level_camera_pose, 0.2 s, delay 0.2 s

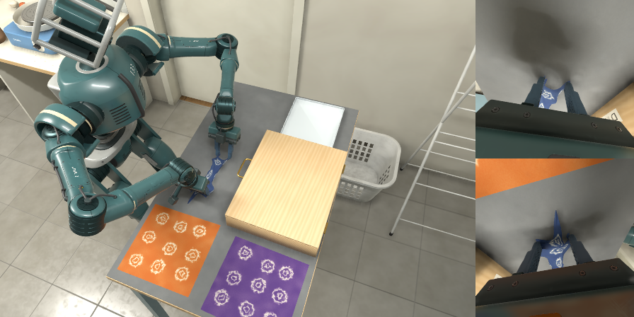R -191 1076 689, 12 96 26, -93 1 36, 54. L -104 1076 851, -10 96 -25, 93 0 -37, 40. Base. Camera 1091, -4 79 61, 100 5 0
R452769422512596526407501536054 L474769463490596475593500463040 B500500500

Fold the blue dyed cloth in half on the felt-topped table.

R452774419509597524407500536060 L475775463490597477593501463048
